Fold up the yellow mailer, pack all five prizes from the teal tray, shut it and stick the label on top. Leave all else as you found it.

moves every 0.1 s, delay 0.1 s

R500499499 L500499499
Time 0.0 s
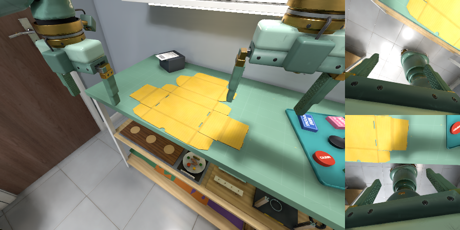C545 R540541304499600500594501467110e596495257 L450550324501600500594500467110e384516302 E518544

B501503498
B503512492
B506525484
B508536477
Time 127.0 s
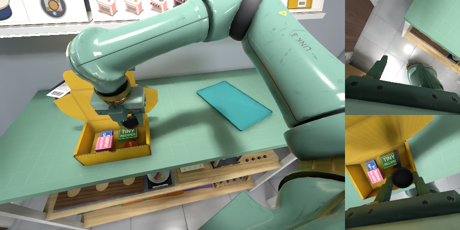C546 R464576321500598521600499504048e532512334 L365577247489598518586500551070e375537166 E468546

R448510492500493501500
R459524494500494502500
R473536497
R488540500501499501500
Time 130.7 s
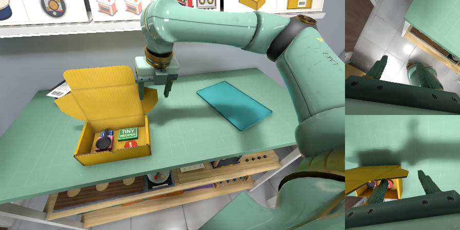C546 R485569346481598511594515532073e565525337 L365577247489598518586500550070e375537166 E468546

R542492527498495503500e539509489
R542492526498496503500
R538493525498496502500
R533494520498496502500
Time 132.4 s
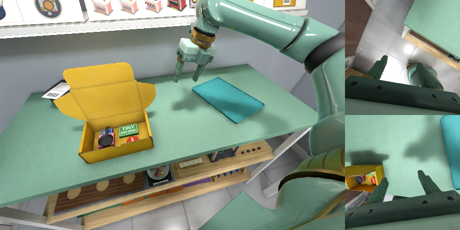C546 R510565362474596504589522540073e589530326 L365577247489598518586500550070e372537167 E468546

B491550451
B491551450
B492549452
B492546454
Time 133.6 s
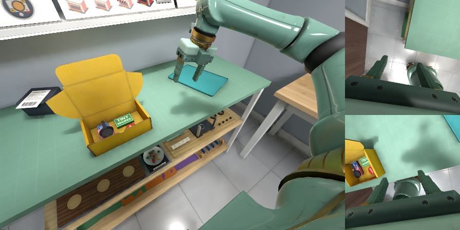C546 R510565362474596504589522540073e588530329 L365577247489598518586500550070e375537166 E468546

hold
hold
hold
R485508491504498499487 L511492516501498497460
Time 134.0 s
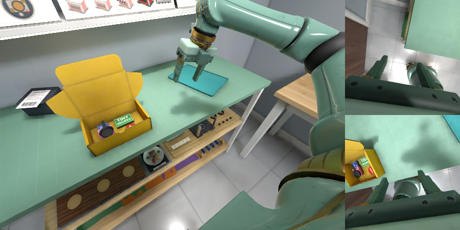C546 R510565362474596504589522540073e588530329 L365577247489598518586500550070e375537166 E468546

R470516482507497498500 L521484533502495495460
R461520479509496497500 L525480542502493493460
R460520478509496497500 L526479543502493493466
R460520476509496497500 L528478543502494493500
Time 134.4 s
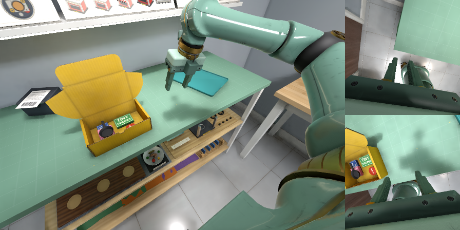C546 R497572355477597513588514546060e578531334 L374571261495598519582493557011e370528181 E468546

R463519477509496498500 L528477544503494492500e496472540
R477512486 L527478544503493492500e499474540
R492504495502499500500 L528478544503493493500e502476541
L529478544503493493500
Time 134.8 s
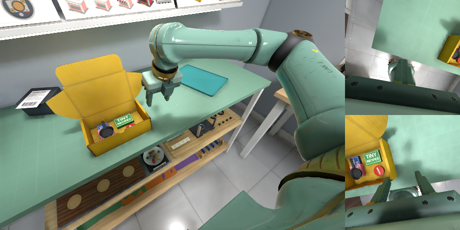C546 R484578348480596521586507551060e569532338 L385563277503598522576483563000e370519195 E468546

L528477545503493493500
L527478544503494493500
R500499499 L527478544503494492500
L527477545504493492500
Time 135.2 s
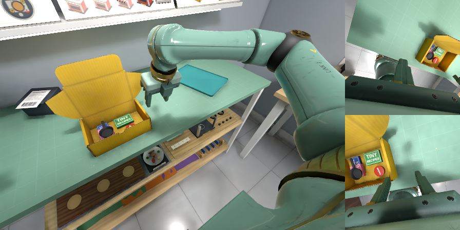C546 R484578348480595522586507551060e568532338 L397553296511596525567474570000e373510213 E468546

L527477545504493493500
L528478545503493493500
L527478545503493493500
L527478545503493493500
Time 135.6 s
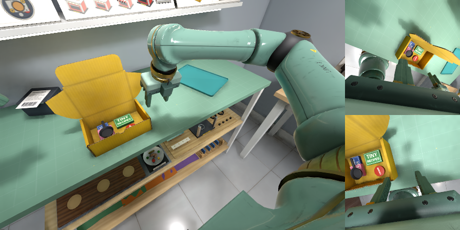C546 R484578348480595522586507551060e568532338 L409544315519594530556465575000e380505230 E468546

L525479546504494493500
L521484548504495494500
L516490549503496496500e529513544
L510497546502497498500e530520543
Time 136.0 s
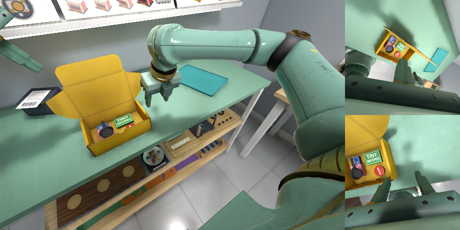C546 R484578348480595522586507551060e568532338 L421535337526590535545457578000e395504252 E468546

L504504538e529520538
L500503521
L499501506
L498499500501500500500
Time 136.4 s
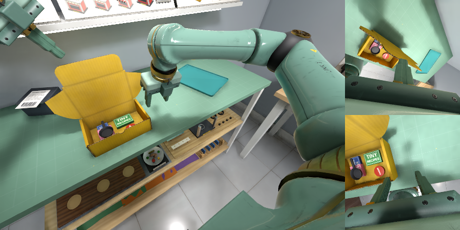C546 R484578348480595522586507551060e568532337 L424536349527590535543456579000e404510261 E468546

hold
hold
R492514499502499500500
R483527497504499499500 L501498499500499500500
